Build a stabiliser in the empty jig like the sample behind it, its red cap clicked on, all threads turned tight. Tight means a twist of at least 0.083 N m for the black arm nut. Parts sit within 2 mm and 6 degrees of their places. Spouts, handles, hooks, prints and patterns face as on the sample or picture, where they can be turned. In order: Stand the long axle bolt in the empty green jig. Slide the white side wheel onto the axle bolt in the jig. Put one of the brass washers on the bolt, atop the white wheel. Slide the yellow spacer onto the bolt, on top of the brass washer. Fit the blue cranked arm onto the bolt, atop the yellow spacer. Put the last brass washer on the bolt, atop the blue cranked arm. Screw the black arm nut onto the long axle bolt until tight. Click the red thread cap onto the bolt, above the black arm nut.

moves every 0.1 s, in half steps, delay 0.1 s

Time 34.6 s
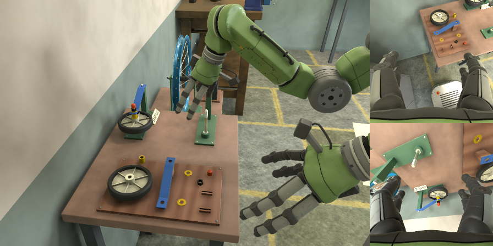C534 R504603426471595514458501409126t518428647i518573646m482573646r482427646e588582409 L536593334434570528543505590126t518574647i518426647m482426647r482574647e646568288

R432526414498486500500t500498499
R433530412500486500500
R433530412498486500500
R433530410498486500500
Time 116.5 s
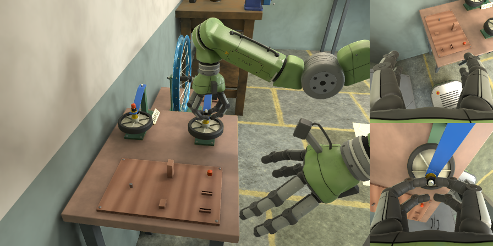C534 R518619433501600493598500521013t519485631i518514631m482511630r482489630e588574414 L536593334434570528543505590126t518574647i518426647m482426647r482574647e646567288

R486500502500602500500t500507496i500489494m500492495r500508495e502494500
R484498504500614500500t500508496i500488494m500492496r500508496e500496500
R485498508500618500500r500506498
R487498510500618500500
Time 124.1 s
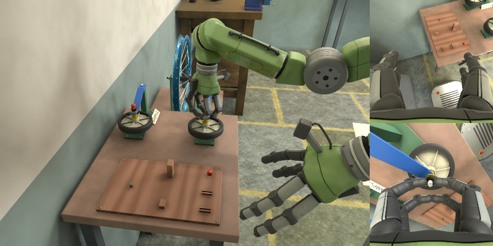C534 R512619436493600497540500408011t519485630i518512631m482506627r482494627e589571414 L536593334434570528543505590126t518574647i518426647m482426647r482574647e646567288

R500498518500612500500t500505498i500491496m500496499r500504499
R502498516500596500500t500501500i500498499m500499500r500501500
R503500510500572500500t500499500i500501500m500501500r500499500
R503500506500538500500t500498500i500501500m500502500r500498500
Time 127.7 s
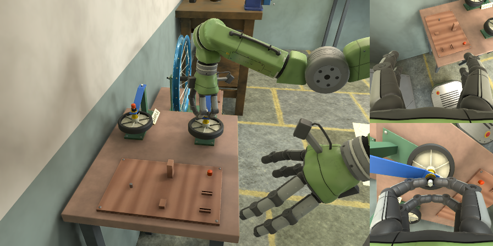C534 R512619437492600499514500401011t519486630i518512630m482506628r482494628e589570414 L536593334434570528543505590126t518574647i518426647m482426647r482574647e646567288

R504500514500588500500t500501500i500499500m500499500r500501500
R503500510500560500500t500499500i500501500m500501500r500499500
R503500504500530500500t500498500i500501500m500502500r500498500
Rt500497500i500502500m500502500r500498500
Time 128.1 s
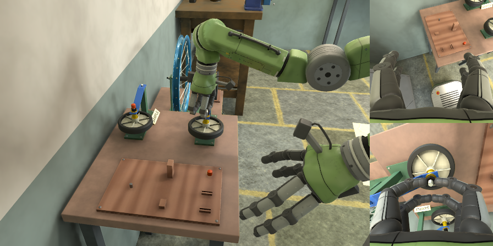C534 R512619440493600503459500409013t519485630i518514631m482507628r482493628e589569414 L536593334434570528543505590126t518574647i518426647m482426647r482574647e646567288

Rt500497500i500502500m500503500r500497500
Rt500493500i500508500m500510501r500489501
Rt500496500i500507500m500510502
Rt500498500i500504500m500509502r500491502
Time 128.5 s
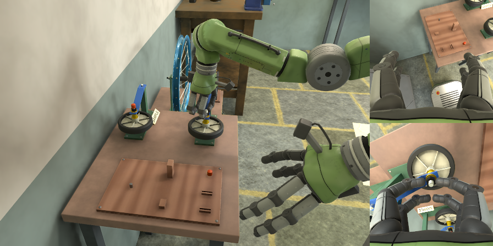C534 R512619440493600503458500409023t519479631i518518631m482513629r482487629e589569414 L536593334434570528543505590126t518574647i518426647m482426647r482574647e646567288

Rt500501500r500495501
R502498500500498500500m500503501r500497501
R499498496500474500500
R499498492500440500500
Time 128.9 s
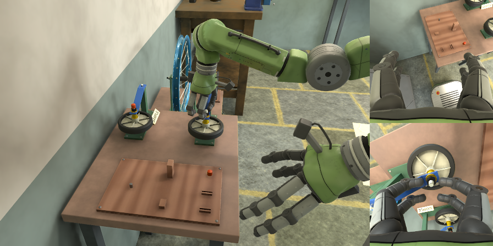C534 R512619440493600503460500408026t519479630i518521631m482520630r482480630e589569414 L536593334434570528543505590126t518574647i518426647m482426647r482574647e646567288

R500500486500412500500
R502500484500394500500
R504498483500386500500
R506498485500384500500
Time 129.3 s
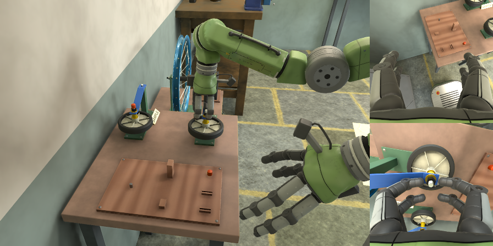C534 R512619437493600498525500403025t519479630i518521631m482520631r482480630e589571414 L536593334434570528543505590126t518574647i518426647m482426647r482574647e646567288

R510500486500384500500
R514500488500384500500t500502500i500498500m500498500r500501500
R517498492500384500500t500506500i500495500m500495500r500504500
R517498494500386500500
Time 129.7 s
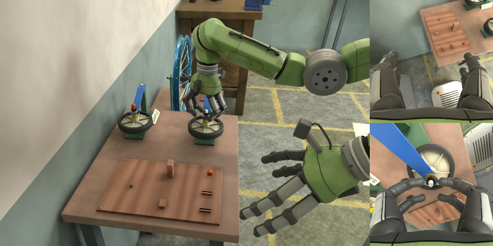C534 R515619434496600494589500454024t519480631i518520631m482520631r482480630e588573414 L536593335434570528543505590126t518574647i518426647m482426647r482574647e646567288

R516500498500400500500i500495500m500495500r500504500
R512500498500420500500t500503500i500495500m500495500r500504500
R508500501500452500500t500497500i500495500m500495500r500504500
R504500499i500499500m500496500r500504501
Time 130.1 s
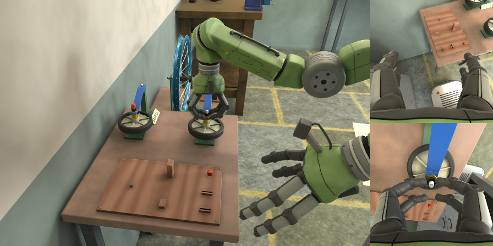C534 R517619433501600493598500519013t519485631i518515631m482514631r482485630e588574414 L536593335434570528543505590126t518574647i518426647m482426647r482574647e646567288

R498500500500524500500t500499500i500499500m500499500r500502501
R492498499500560500500t500504499i500496498m500497498r500503498
R488498500500590500500t500508497i500491495m500493495r500507495
R484498502500606500500t500509496i500488493m500489494r500510494e500496500 Le500498500
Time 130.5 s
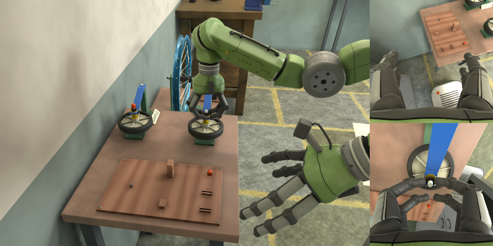C534 R516619433499600493600500494013t519484631i518513631m482510630r482488630e588573414 L536593335434570528543505590126t518574647i518426647m482426647r482574647e646567288

R485500506498614500500i500488493m500492495
R485500510498616502500t500508496i500487493m500494497
R490500514500616500500m500494498r500506498
R494500515500616500500
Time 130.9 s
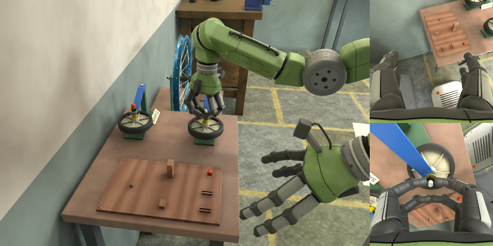C534 R513619435493600495564500423011t519486630i518513630m482505627r482493627e588572414 L536593334434570528543505590126t518574647i518426647m482426647r482574647e646567288

R496500515500614500500
R498500516500614500500t500506497i500488494m500495497r500505497
R500500516500602500500t500503499i500495498m500498499r500502499
R504500512500580500500t500499500i500501500m500500499r500500499
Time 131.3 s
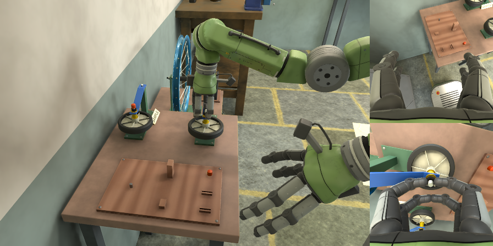C534 R512619439492600501486500401011t519486630i518513631m482505628r482493628e589569414 L536593334434570528543505590126t518574647i518426647m482426647r482574647e646567288

R505500507500548500500m500501500r500499500
R502500502500520500500t500498500i500502500m500502500r500498500
Rt500498500i500502500m500503500r500497500
R500498500t500495500i500504500m500505500r500495500
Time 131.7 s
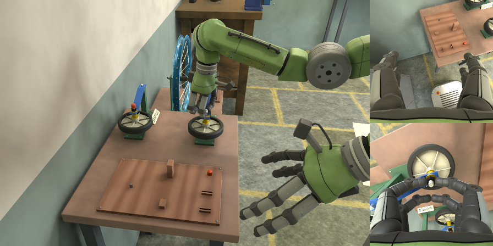C534 R512619440493600503457500410015t519484630i518515631m482507628r482491628e589568414 L536593334434570528543505590126t518574647i518426647m482426647r482574647e646567288

Rt500493500i500507499m500511501r500490501
Rt500496500i500505500m500511502r500491502
Rt500499500i500503500m500509502r500493502
hold
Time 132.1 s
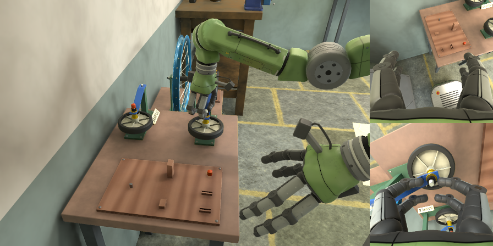C534 R512619440493600503458500409026t519478631i518520631m482517629r482482629e589568414 L536593335434570528543505590126t518574647i518426647m482426647r482574647e646567288

R500500498500492502500r500498501
R499500494500462502500
R499500490500430500500
R500498486502404500500e496516501 Le500498500
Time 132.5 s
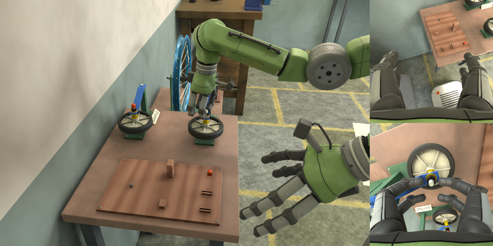C534 R512619439492600502475500403025t519479630i518521631m482520630r482480631e589569414 L536593334434570528543505590126t518574647i518426647m482426647r482574647e646567288

R502498484502390500500e496516501
R506500483500384500500e496516503 Le500500500
R508500485500384500500
R512500486500384500500
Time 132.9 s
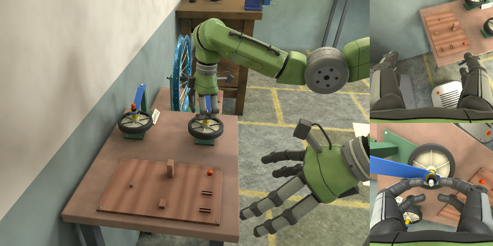C534 R513619436493600496551501414025t519479631i518521631m482520630r482480631e589572414 L536593335434570528543505590126t518574647i518426647m482426647r482574647e646567288

R514498488500384500500t500504500i500496500m500497501r500503500
R517498492500384500500t500506500i500495500m500496501r500505500
R518500496500388500500i500495500m500495500r500505500
R516500498500404500500t500504500i500495500m500495500r500505500
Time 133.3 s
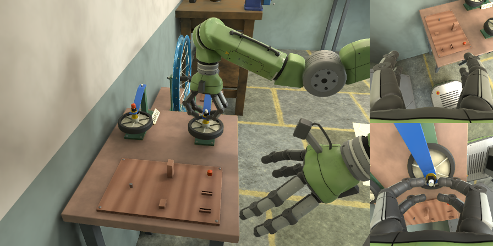C534 R516619433498600492598501481018t519483631i518517631m482517631r482483631e588574414 L536593334434570528543505590126t518574647i518426647m482426647r482574647e646567288

R512498500500428500500i500495500m500495500r500505500
R506498501500460500500t500497500i500495500m500495500r500505500
R502500500500494500500t500500499i500497498m500498499r500502499
R496500499500536500500t500503497i500494495m500495496r500505496
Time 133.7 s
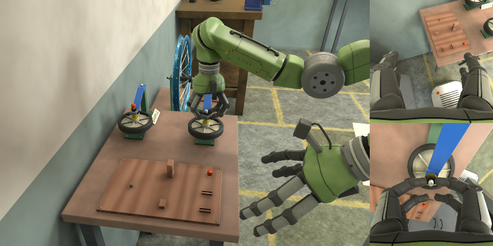C534 R518619434501600492597501524013t519484631i518513631m482512631r482488631e588575415 L536593335434570528543505590126t518574647i518426647m482426647r482574647e646567288

R492500499500570500500t500508496i500492494m500492494r500508494
R488498502500596500500i500491495m500492495r500508495
R484498504500610500500t500508497i500490495m500493497r500507497
R485498508500616500500i500489495
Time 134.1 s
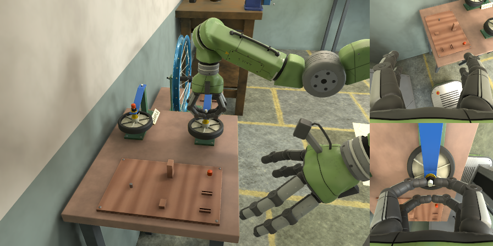C534 R515619434497600493596501470011t519486630i518512630m482507626r482494626e588573414 L536593334434570528543505590126t518574647i518426647m482426647r482574647e646567288

R487498510500616500500t499508496i500488494m500494498r500506498
R490500514500616500500i500487494e504494499
R494500515500616500500e502496500
R498500516500618500500e504496499
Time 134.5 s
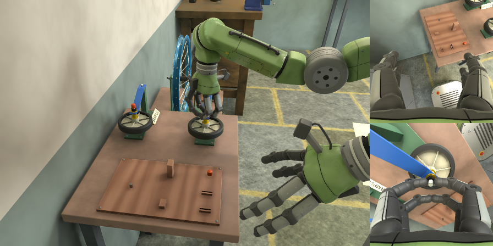C534 R512619436493600497542500409010t518486630i518513631m482506628r482494627e589571414 L536593334434570528543505590126t518574647i518426647m482426647r482574647e646567288

R500500516500612502500t500506497i500491495m500495498r500504498e504490499 Le500498500
R502500514500596502500t500502499i500497498m500499499r500501499e504492499
R504500512500574500500t500499500i500501500m500501500r500499500e502492500 Le500502500
R503500506500540500500t500498500i500502500m500502500
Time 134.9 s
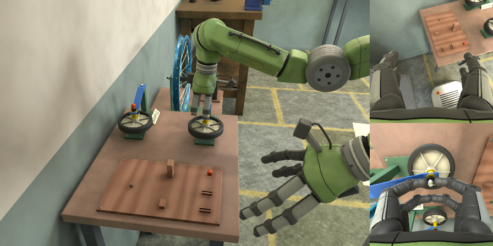C534 R512619439492600503468500405011t518486630i518513631m482506628r482494628e589569414 L536593334434570528543505590126t518574647i518426647m482426647r482574647e646567288

Rt500497500i500502500m500502500r500498500
R500500500500502500500t500497500i500503500m500503500r500497500
Rt500494500i500506500m500509501r500491501
Rt500496500i500506500m500510502r500489502
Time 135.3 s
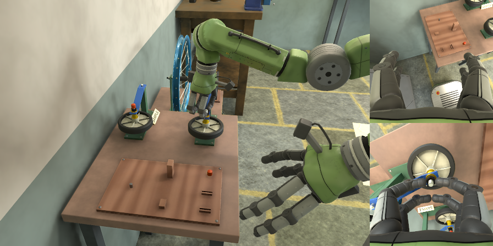C534 R512619440493600504457500410017t518483630i518516631m482509628r482491628e589569414 L536593334434570528543505590126t518574647i518426647m482426647r482574647e646567288

Rm500509502
Ri500502500r500494502
Rt501500500m500503501
R502500498500490500500
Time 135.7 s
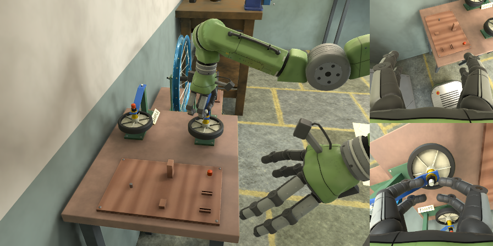C534 R512619440493600504457500409025t518479630i518521631m482519630r482481630e589569414 L536593334434570528543505590126t518574647i518426647m482426647r482574647e646567288

R499500494500458500500
R498498488500426500500m500501500
R500498486500402500500
R504500483500390500500
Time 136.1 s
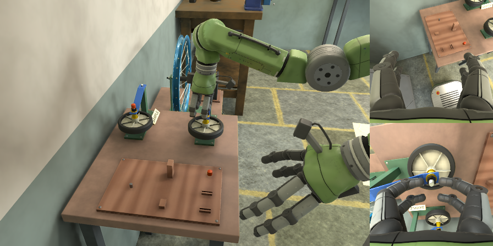C534 R512619438492600501493500400025t519480630i518521631m482520630r482480631e589570414 L536593334434570528543505590126t518574647i518426647m482426647r482574647e646567288

R506500483500382500500
R510500485500382500500
R512498486500382500500
R515498490500384500500t500504500i500496499m500496500r500504500
